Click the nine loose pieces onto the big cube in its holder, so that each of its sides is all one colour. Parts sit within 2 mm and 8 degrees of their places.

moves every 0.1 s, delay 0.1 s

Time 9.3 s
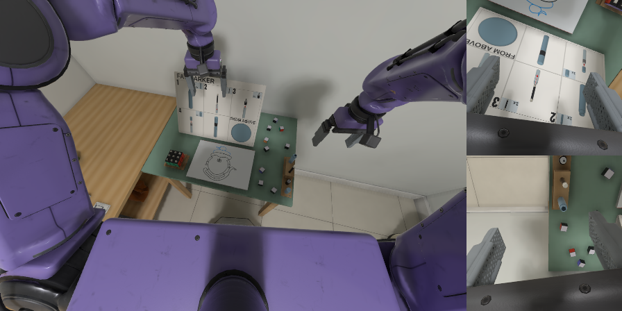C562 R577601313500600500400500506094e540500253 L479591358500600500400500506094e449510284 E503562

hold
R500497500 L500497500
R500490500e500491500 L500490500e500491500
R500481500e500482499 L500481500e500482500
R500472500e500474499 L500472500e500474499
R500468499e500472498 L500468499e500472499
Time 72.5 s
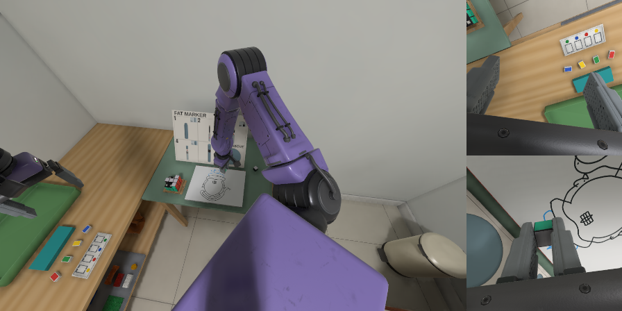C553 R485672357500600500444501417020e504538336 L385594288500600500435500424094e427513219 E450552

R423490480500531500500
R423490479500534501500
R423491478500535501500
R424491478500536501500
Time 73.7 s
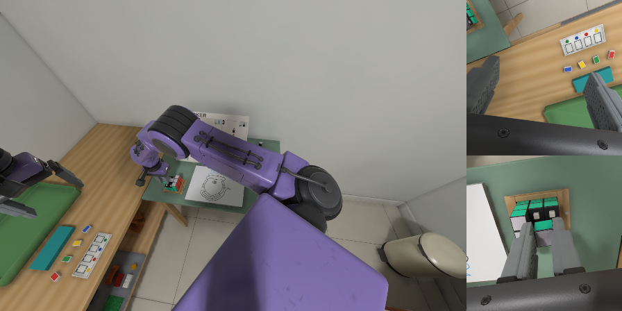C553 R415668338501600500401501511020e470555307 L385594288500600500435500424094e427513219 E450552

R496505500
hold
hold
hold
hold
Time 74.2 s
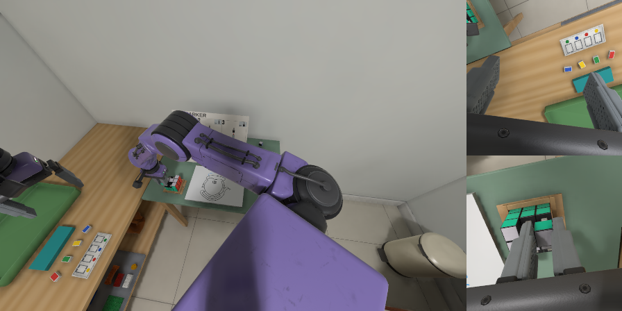C553 R413670338500600500401500514020e469559309 L385594288500600500435500424094e427513219 E450552

hold
R501500501
R501500501
hold
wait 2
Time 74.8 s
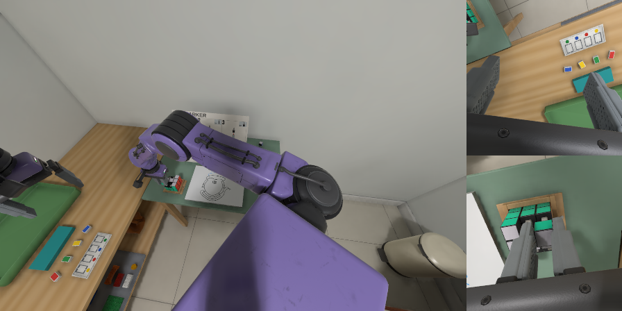C553 R413670338500600500401500514020e470559309 L385594288500600500435500424094e427513219 E450552

R500506500
R501512501
R501515501
R501514502
R501511502
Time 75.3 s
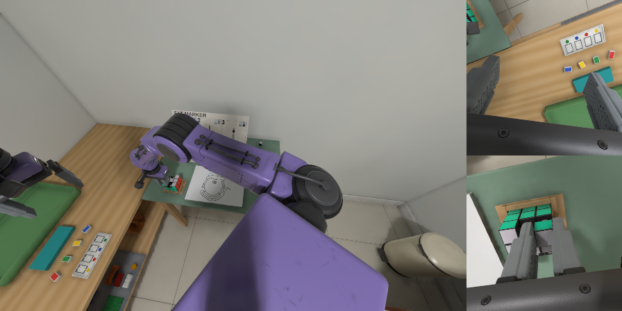C553 R414673339500600500401500514020e469563309 L385594288500600500435500424094e427513219 E450552

R501508501
R500507500
R499506500
R499509500
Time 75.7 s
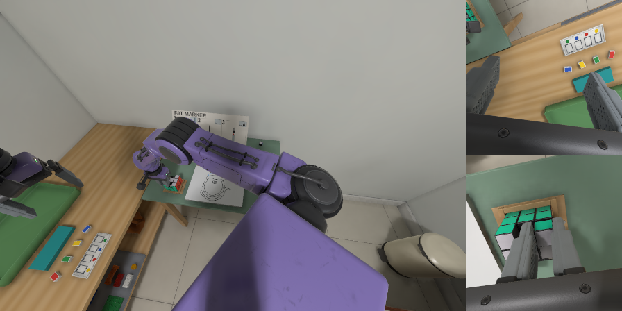C553 R414676339500600500401500514020e469565310 L385594288500600500435500424094e426513219 E450552

R499509501
R500512500
R500514500
R500515500
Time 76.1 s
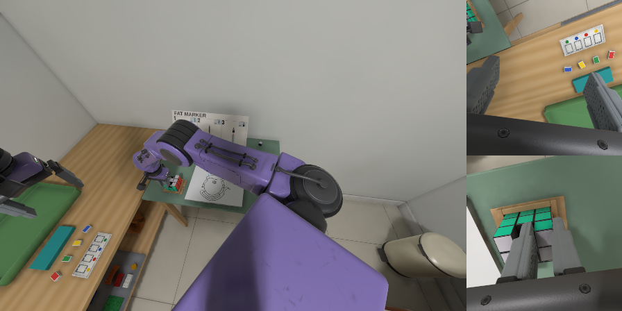C552 R413677340499600501401499514020e468567310 L385594288500600500435500424094e426513220 E450552

R500513500
R500508500
R500503500
R500502500
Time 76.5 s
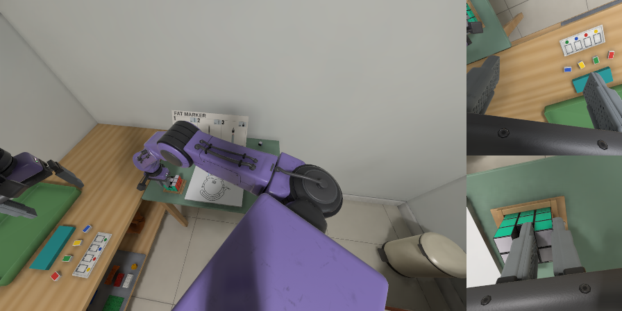C552 R413677340500600501401500514020e468566310 L385594288500600500435500424094e426513220 E450552

hold
hold
R500502500500500500500
hold
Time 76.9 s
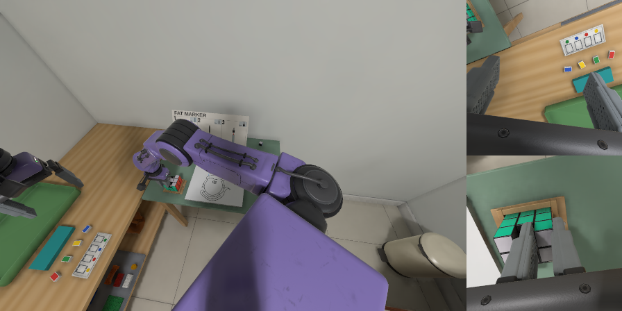C553 R413676339500600500401500514020e469566310 L385594288500600500435500424094e426513219 E450552

hold
R500502500500500500516
hold
hold
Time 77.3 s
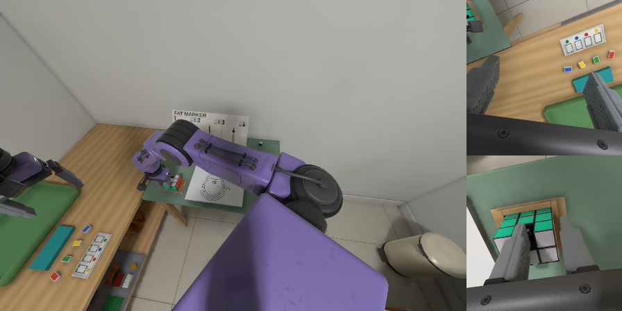C553 R414677339500600500401500514036e469566309 L385594288500600500435500424094e427513219 E450552

hold
R501492500
R503479501500499500500
R516471505500491500500
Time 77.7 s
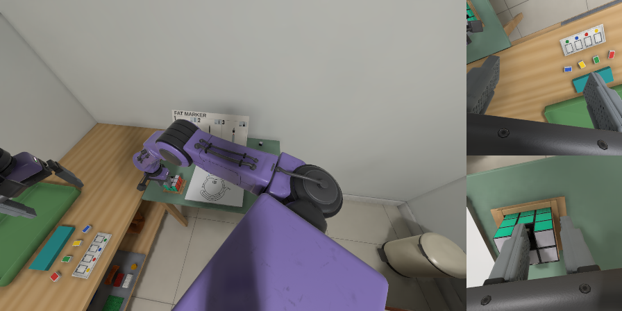C553 R414675339500600500401500514036e469564309 L385594288500600500435500424094e427513219 E450552

R537472511500479500500
R559481516500467500500
R572492519499459500500
R578501519499456499500
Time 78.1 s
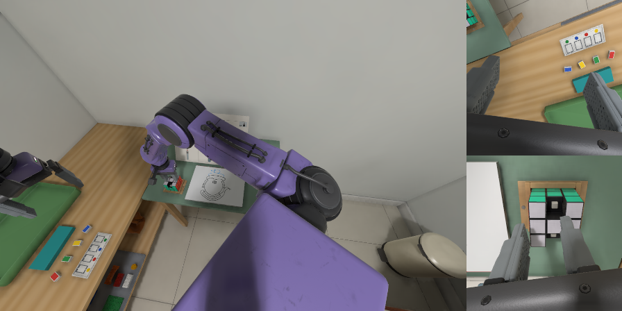C553 R426668343500600501401500490036e473552312 L385594288500600500435500424094e427513219 E450552

R580507520499454499500
R580509520500454499500
R579508520500454499500
R579508520500454500500
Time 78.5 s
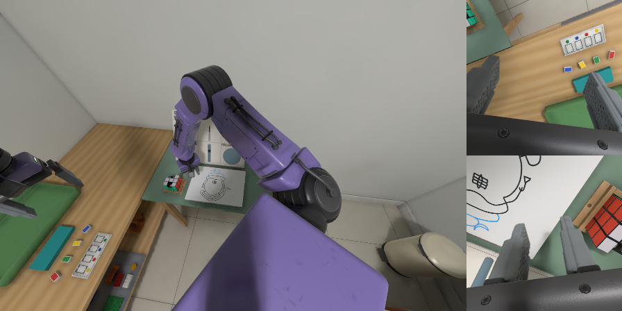C553 R456670350500600501423500436036e489541327 L385594287500600500435500424094e427513219 E450552

R580508520500454500500
R580509521500455500500
R580509521500455499500
R580509521500455499500
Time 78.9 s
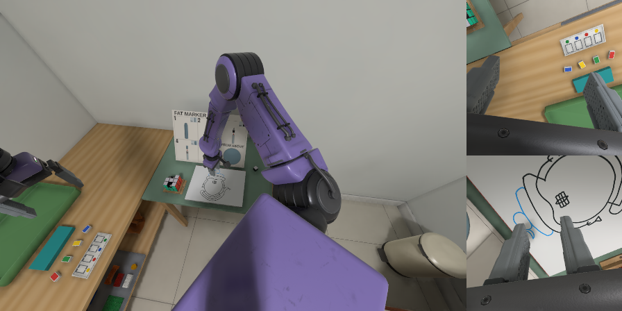C553 R482673357499600500465500406036e507540339 L385594287500600500435500424094e426513219 E450552

R579508521500454499500e570505524
R579508521500454499500e576508519
R579508521500454500500
R577511520501456500500
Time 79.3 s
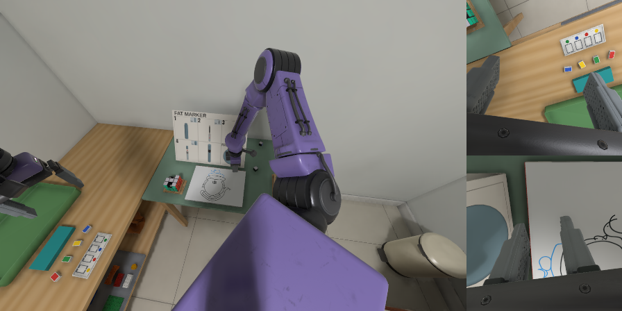C553 R508675365500600500517500401036e533542345 L385594288500600500435500424094e426513219 E450552

R572515518501459500500
R560521514501466499500
R543525510500475499500
R526523506500485499500
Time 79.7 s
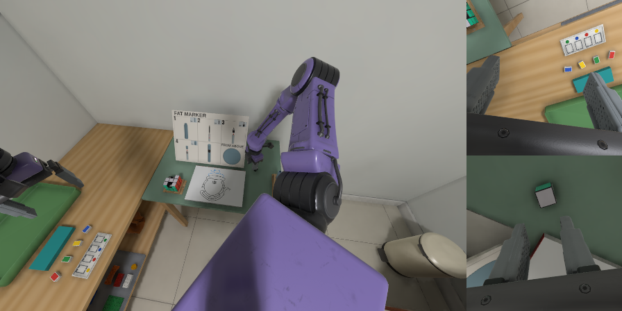C553 R529681370499600500555500417036e554550346 L385594288500600500435500424094e426513219 E450552

hold
R504506502
R501501501
hold
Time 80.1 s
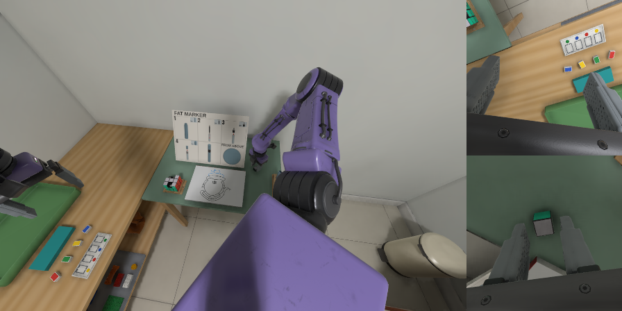C553 R532685370500600500560500420036e557553346 L385594287500600500435500424094e427513219 E450552

hold
R500505500
R500509501
hold
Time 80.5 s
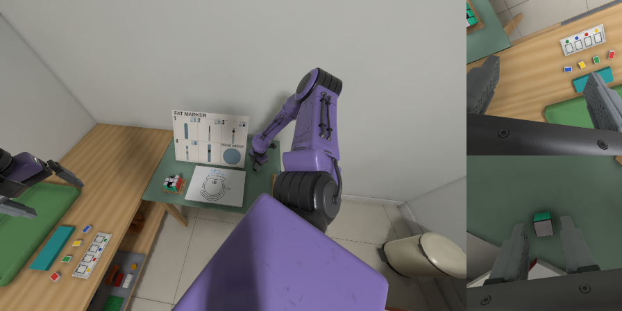C553 R532686371500600500560500420036e556555346 L385594288500600500435500424094e426513219 E450552

hold
R500501500
hold
hold
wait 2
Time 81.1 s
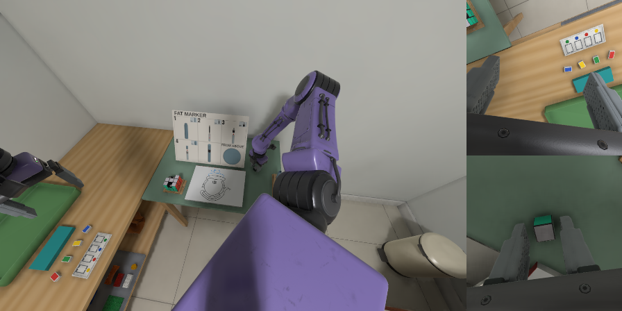C553 R533687371500600500560500420036e556556346 L385594288500600500435500424094e426513219 E450552

R499500499
hold
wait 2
R500500500500500500464
hold
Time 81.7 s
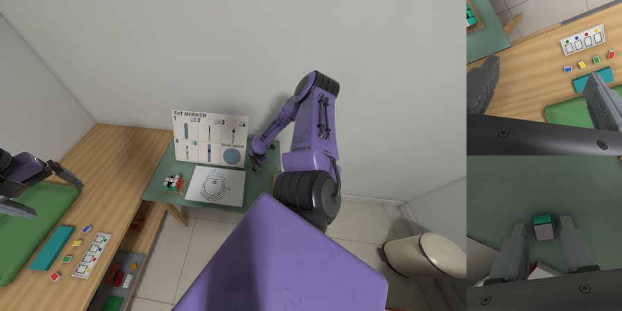C553 R532687371500600500560500420036e556556346 L385594288500600500435500424094e427513219 E450552

hold
hold
R500498499
R497488498500502500500
R491476497500505500500
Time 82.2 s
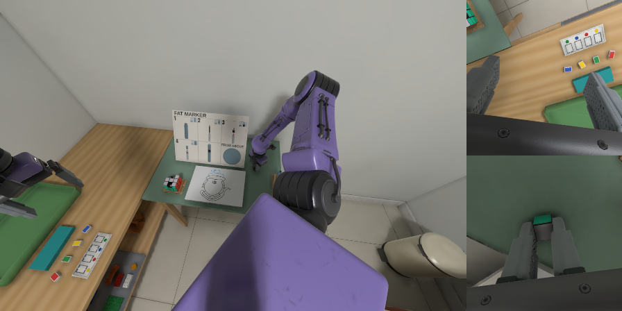C553 R532687370500600500560500420020e556555346 L385594287500600500435500424094e426513219 E450552

R473468493500515500500e479469497
R455467487500527500500e460467498
R438474483500536500500
R430482479499542500500
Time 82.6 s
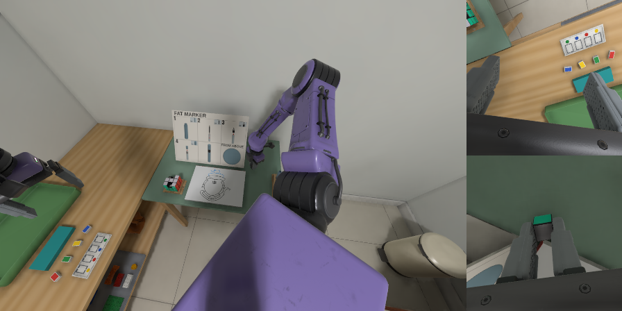C553 R523678368499600501543501410020e544544346 L385594288500600500435500424094e426513219 E450552

R425487477499544500500
R424490477499545500500
R424490476500545500500
R425490477500545501500
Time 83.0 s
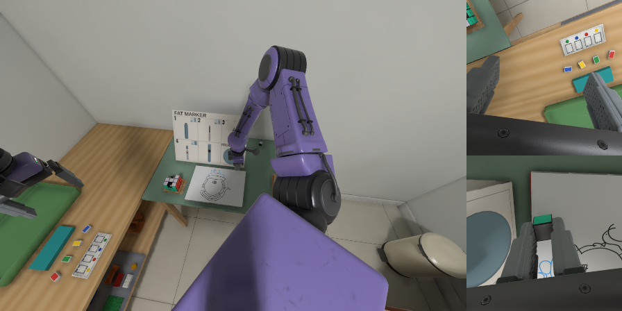C553 R499673361500600500495500400020e519539342 L385594287500600500435500424094e427513219 E450552

R425490477500545501500
R424490478500546501500
R424490477499546501500
R424490477499546501500
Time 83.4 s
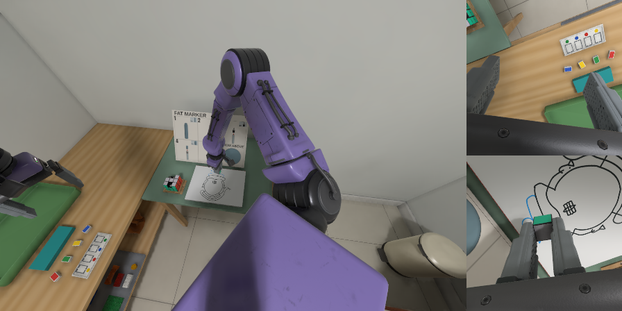C553 R474670354500600501445501416020e499538333 L385594288500600500435500424094e427513219 E450552

R425490477500545501500
R425490477500545500500
R425490477500545500500
R425490478500545501500e463518465
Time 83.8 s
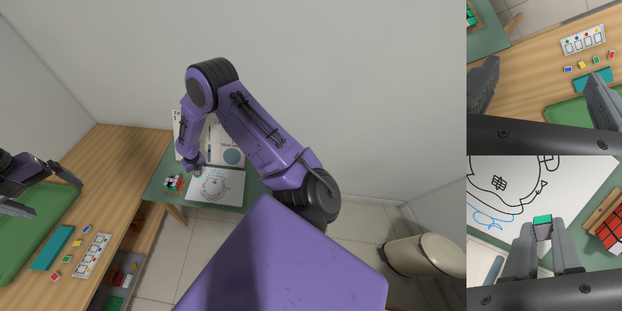C553 R449666347501600501411501455020e483541320 L385594288500600500435500424094e427513219 E450552

R428494479500543501500
R434499481500539501500
R450508485500530501500
R466515489500520501500
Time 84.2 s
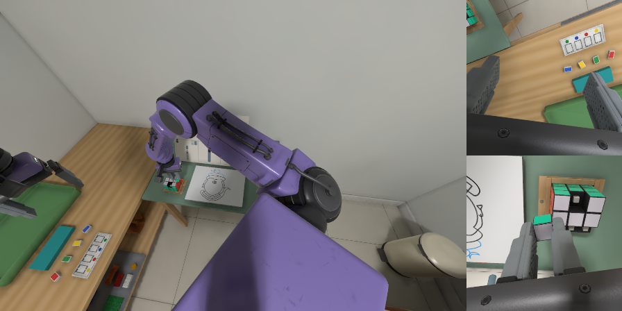C553 R425665341501600500400501501020e473549310 L385594288500600500435500424094e427513219 E450552

R483514494500511501500
R493509498
hold
hold
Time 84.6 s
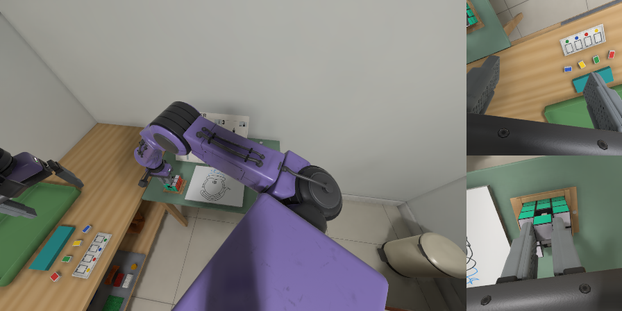C553 R419669338500600500401500515020e471555309 L385594288500600500435500424094e427513219 E450552

hold
hold
R501501502
R501502503
R502504502
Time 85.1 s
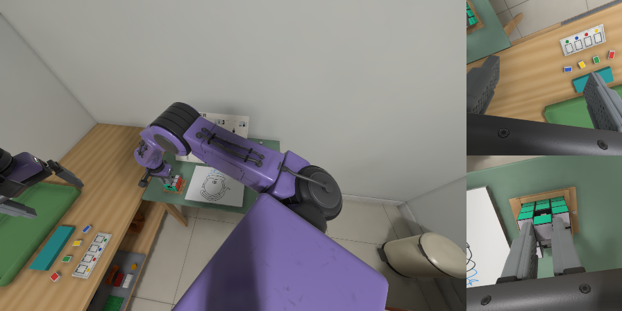C553 R419669339500600500401500515020e471555309 L385594288500600500435500424094e427513219 E450552

R502504501
R500504500
R499504500
R499504500
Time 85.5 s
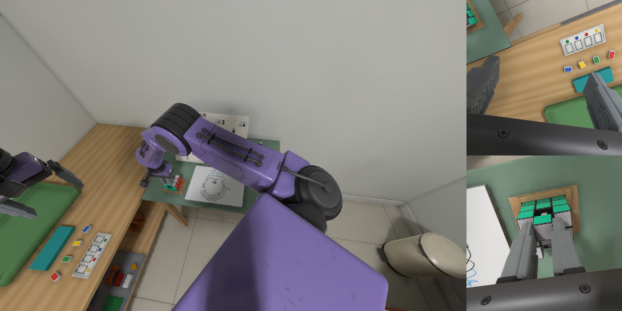C553 R419670339500600500401500515020e471556309 L385594288500600500435500424094e427513219 E450552

R500504500
hold
hold
hold
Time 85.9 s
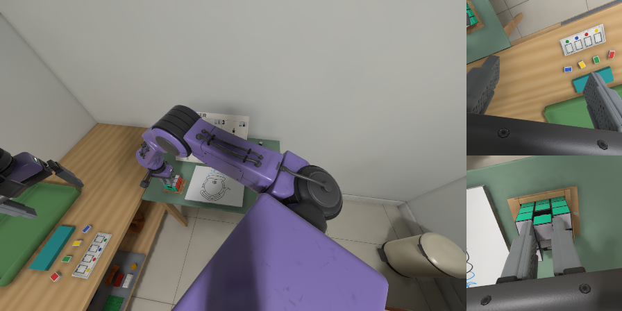C553 R419671339500600500401500515020e470557310 L385594288500600500435500424094e427513219 E450552

R500503500
R500506500
R500509500
R500509500
R500506500
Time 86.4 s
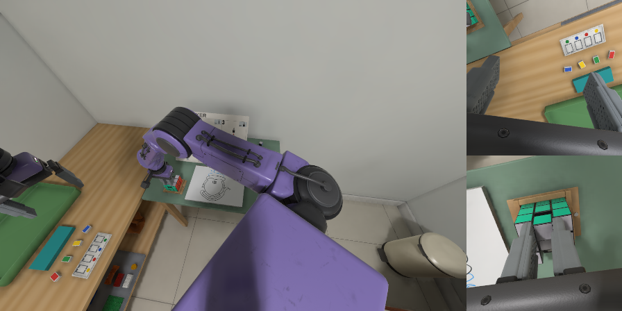C553 R419674339500600500401500515020e470559310 L385594288500600500435500424094e427513219 E450552

R500503500500500500510
hold
hold
hold
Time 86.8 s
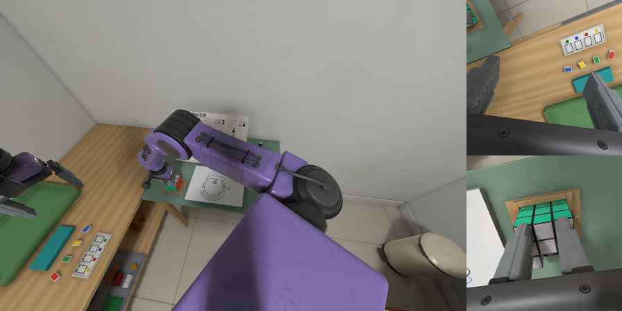C553 R419675339500600500401500515030e470560310 L385594288500600500435500424094e427513219 E450552

R500499500
R500495498
R499491497
R499491496
hold
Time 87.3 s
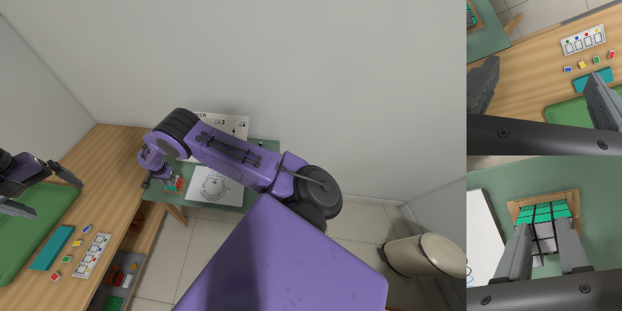C553 R419673339500600500401500515030e470558310 L385594287500600500435500424094e427513219 E450552

hold
hold
hold
R500500500500500500470
hold
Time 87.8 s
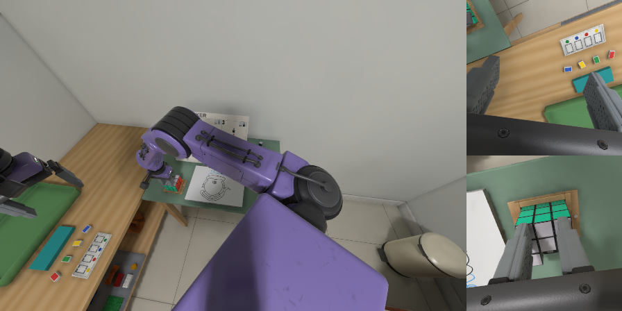C553 R419672338500600500401500515030e470557309 L385594287500600500435500424094e427513219 E450552

hold
hold
R500502500
R500507500
R500511500
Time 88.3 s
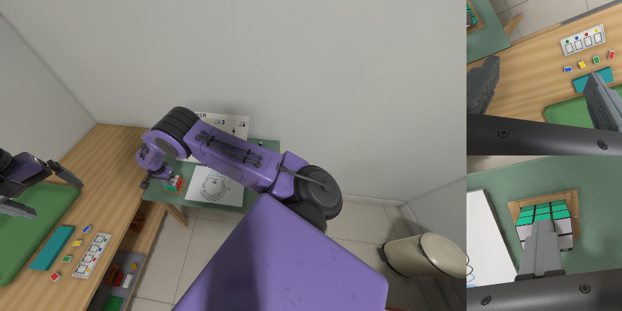C553 R419672338500600500401500515000e470558309 L385594288500600500435500424094e427513219 E450552

R500513500
R500511500
R501513500
R501514500
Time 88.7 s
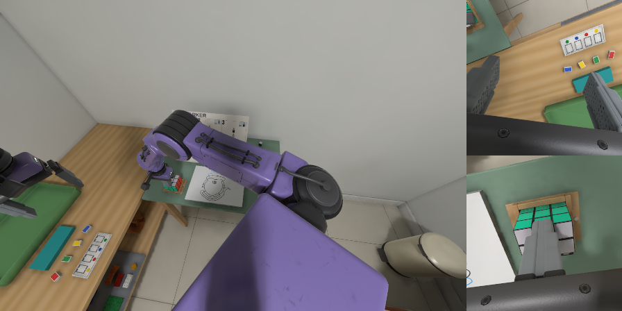C552 R418675339500600500401500515000e469560310 L385594288500600500435500424094e426513220 E450552

hold
R501510500
R501504500
R501502500
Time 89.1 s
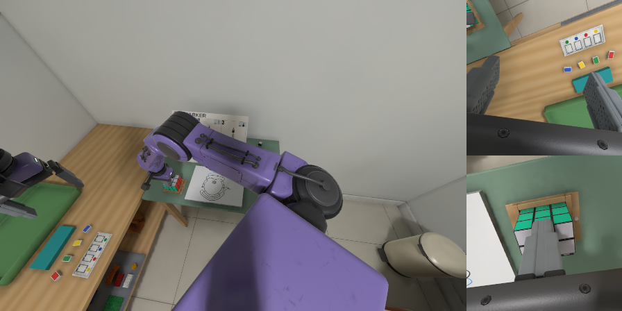C552 R418675339500600501401500515000e469560310 L385594288500600500435500424094e426513220 E450552

R501501500
hold
hold
hold
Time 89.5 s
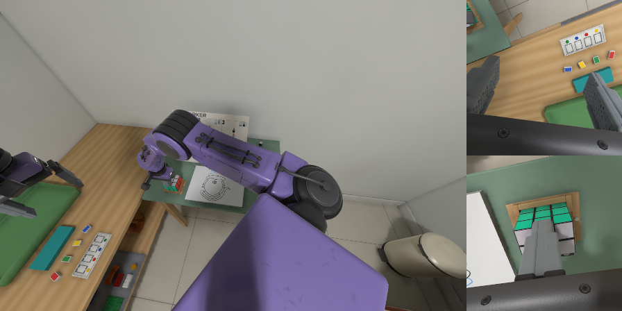C553 R419675338500600500401500515000e470559309 L385594288500600500435500424094e427513219 E450552

hold
R505489499500499500500
R512478498500497500510
R532474495499492500507
R554481490499487500500
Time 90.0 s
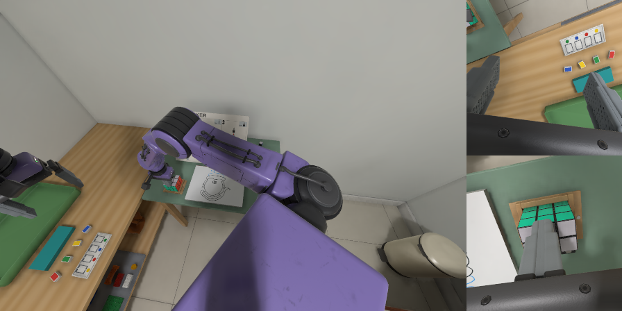C553 R420672338500600500401500514009e471556309 L385594287500600500435500424094e427513219 E450552

R571492487498483500505
R578500485498480500508
R580505485498479499500
R581508484498479499504
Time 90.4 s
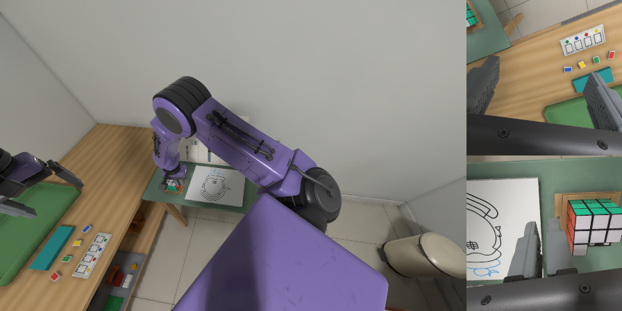C553 R443668334500600499400500493012e479539314 L385594288500600500435500424094e426513219 E450552

R581508484498479499500
R581508484498480499504
R581508484498480499500
R581508484498480499504
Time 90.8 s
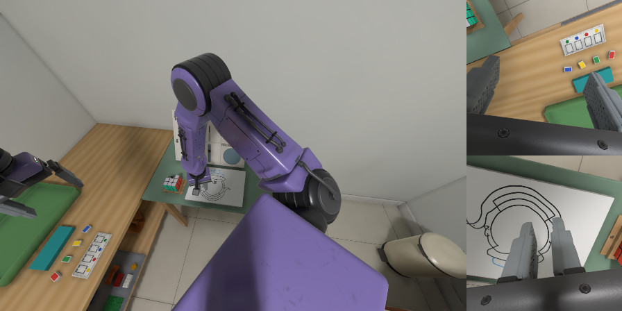C553 R470671329501600497405500470020e488534321 L385594288500600500435500424094e427513219 E450552

R581508484498480498500
R581508484498480498504
R581508484498480498500
R581508485498479498504
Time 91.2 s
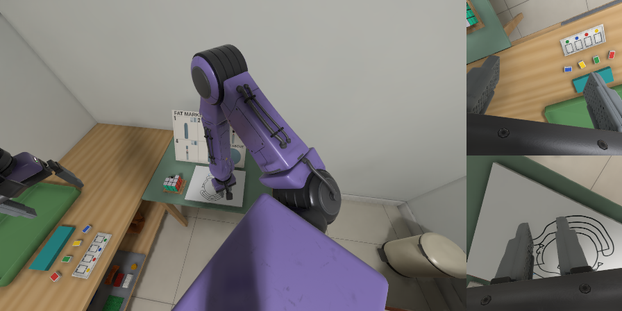C553 R493673324502600495413500451028e493534326 L385594287500600500435500424094e426513219 E450552

R580508485498479498500e507520519
R580508485499480498503
R575511486499482498500
R568515487499483498500
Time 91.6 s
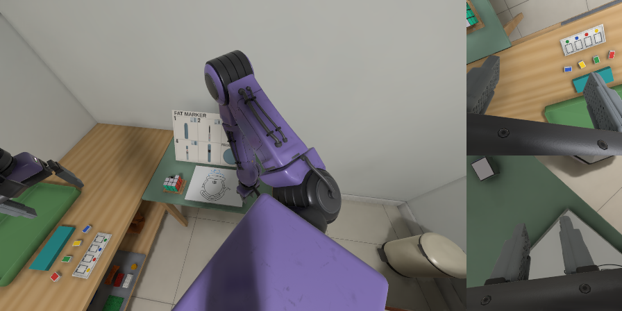C553 R523676319506600494429500430035e497543335 L385594288500600500435500424094e426513219 E450552

R552521491499487499500
R536524494500491499500
R520519497
R509511498500498499500
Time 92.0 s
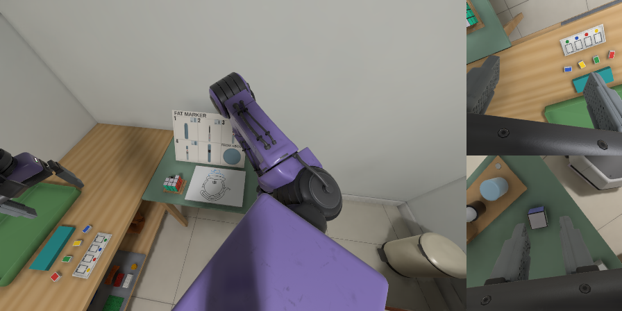C553 R540683315507600494440500420035e497558340 L385595287500600500435500424094e426513219 E450552

hold
hold
hold
hold
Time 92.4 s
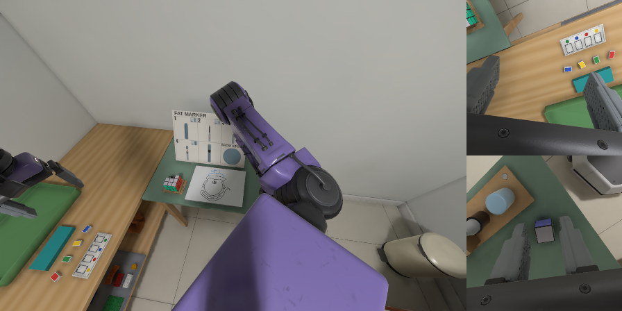C553 R541685315508599494440500420035e497560340 L385595288500600500435500424094e427513219 E450552

R499507501
R499513502
R499512501
R499507501
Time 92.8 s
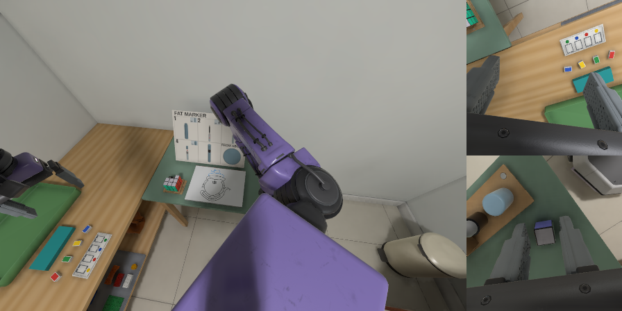C553 R541688316508599494440500420035e497562340 L385595288500600500435500424094e427513219 E450552

hold
hold
hold
R500500500500500500465
hold
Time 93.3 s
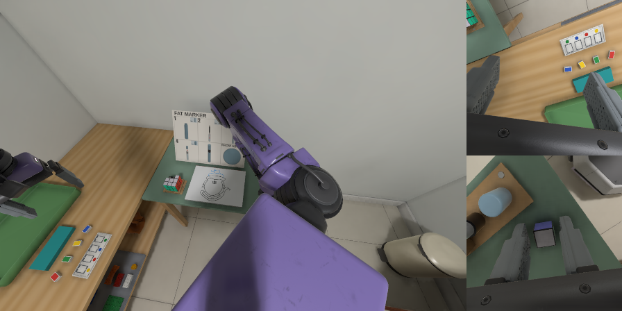C553 R541689316508599494440500420030e497563340 L385595288500600500435500424094e426513219 E450552

hold
hold
R500498500
R497488500500499500500
R491476502500496500500
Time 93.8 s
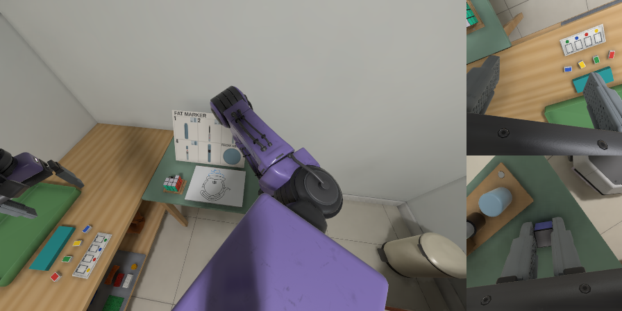C553 R541688316508599494440500420020e497562340 L385595287500600500435500424094e426513219 E450552

R473469507500487500500
R455469513500479500500
R439475517500471500500
R431482520500467500500
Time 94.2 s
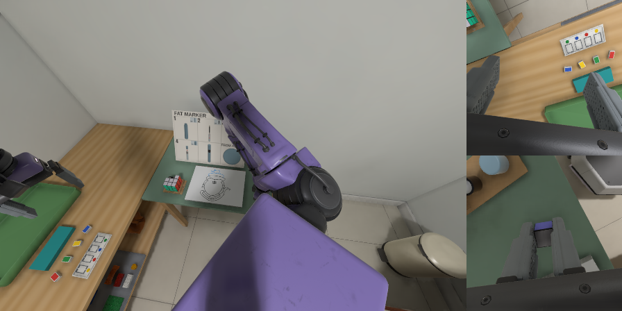C553 R531679318509600495453500411020e493551335 L385594288500600500435500424094e426513219 E450552

R427487521500465500500
R426490522500465500500
R426491522500465500500
R425491522500465501500
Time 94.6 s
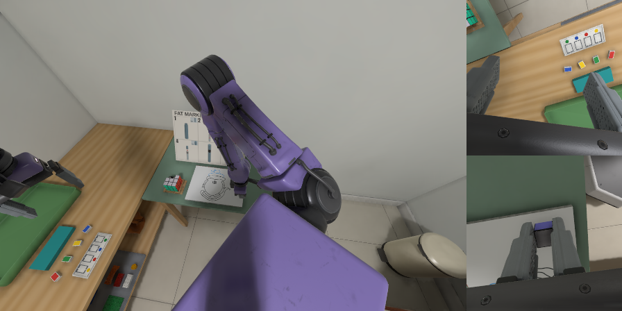C553 R508675325510599499491500400020e487538323 L385595288500600500435500424094e427513219 E450552

R425491522500465501500
R425490523500464501500
R424490523501464501500
R425490523501465500500
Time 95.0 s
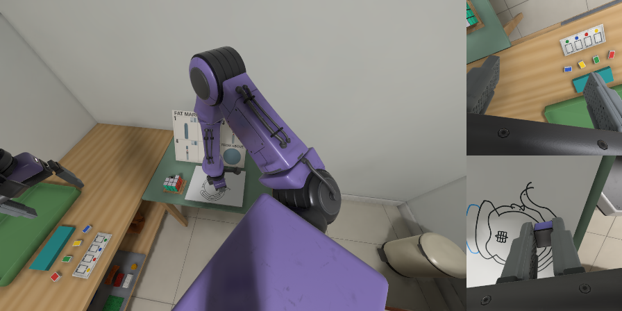C553 R480671334509600503537500407020e493535327 L385595288500600500435500424094e427513219 E450552

R425491522500465500500
R425491522500465500500
R424490522500465501500
R425490522500465501500
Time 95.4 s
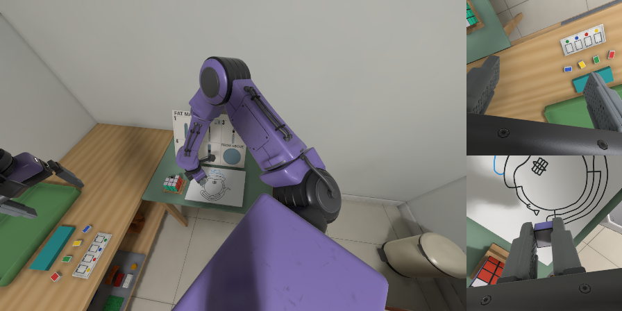C553 R454668341508599507571499429020e495542332 L385595288500600500435500424094e427513219 E450552

R425491521500465501500
R426492521500465501500
R429496520500466501500
R434501518501469501500
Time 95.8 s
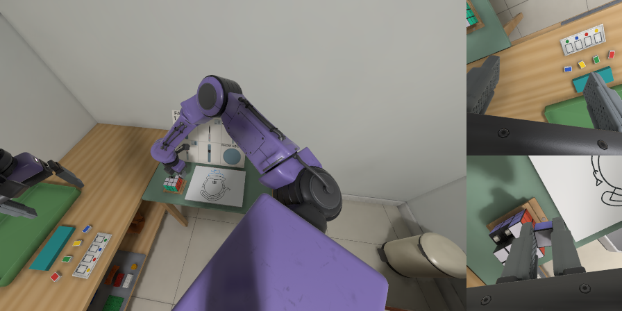C553 R433665348505600508591499458020e491551334 L385595288500600500435500424094e427513219 E450552

R450510513501476501500
R466517508501484501500
R483515503
R493510501500496501500
